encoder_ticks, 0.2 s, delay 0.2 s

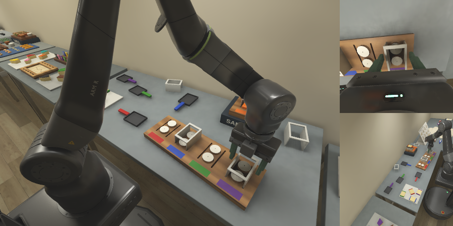R joints 41 41 89 0 51 -34, 390 -367 68, 0 1 -100, -12 -99 -1, 72. Torso joints 500. Base. Camera 26 -385 512, 60 50 -62, 60 -80 -5
2509,2510,3057,2050,2628,1661,72,500,0,0,2048

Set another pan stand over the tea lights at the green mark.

2496,2512,2982,2050,2702,1652,75,500,0,0,2048
